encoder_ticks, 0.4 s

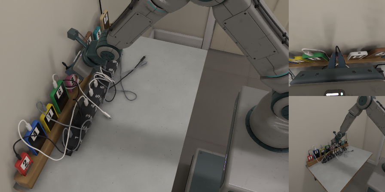R joints 0 38 -1 107 -11 -10 10, 714 -6 146, 70 1 -71, 2 -100 0, 7. Torso joints 523. Base. Camera 281 528 891, 18 -55 -81, -95 -31 -1
2049,2482,2036,3262,1926,1938,2157,7,523,0,0,2048

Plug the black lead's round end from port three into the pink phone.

2046,2485,2033,3265,1928,1932,2157,0,523,0,0,2048
